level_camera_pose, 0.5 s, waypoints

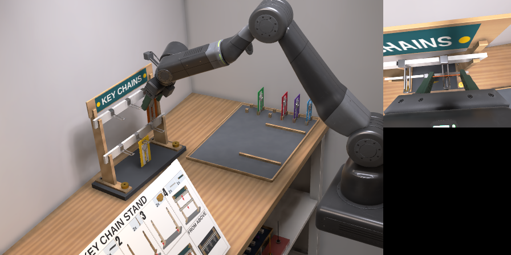R -207 876 1670, -44 84 31, 58 0 81, 63. Base. Camera 1107, -4 51 86, 100 8 0
R448719668456584531558500581063 B500500500

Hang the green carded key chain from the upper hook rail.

R456720664456584531558500581063
